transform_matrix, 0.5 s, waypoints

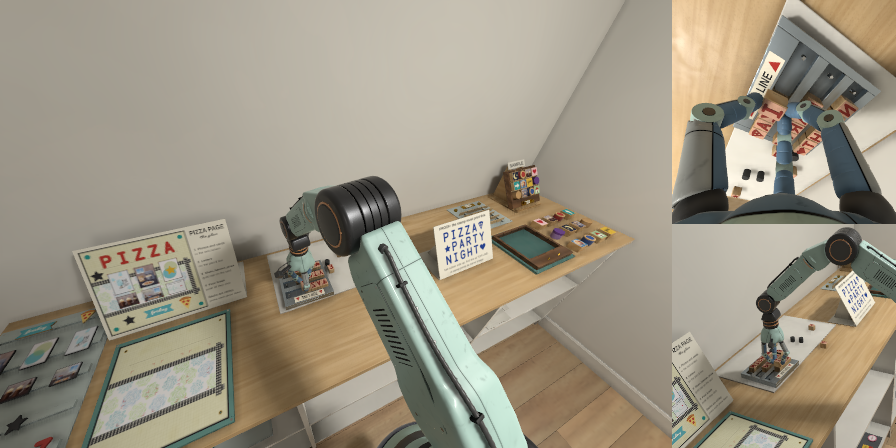R 565 94 79, -1 0 -100, 100 -1 -1, 20, tips 0 -35 147, 9 5 146, -8 5 146. Base. Camera 49 178 736, 73 -30 -62, -38 -93 0
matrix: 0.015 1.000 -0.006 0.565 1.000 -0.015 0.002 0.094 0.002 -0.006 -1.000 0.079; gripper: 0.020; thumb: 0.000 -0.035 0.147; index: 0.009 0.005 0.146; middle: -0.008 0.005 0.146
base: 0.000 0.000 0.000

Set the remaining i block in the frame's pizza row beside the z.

matrix: 0.024 1.000 -0.005 0.573 1.000 -0.024 0.003 0.108 0.003 -0.005 -1.000 0.078; gripper: 0.005; thumb: 0.000 -0.026 0.145; index: 0.006 -0.001 0.144; middle: -0.006 0.000 0.144
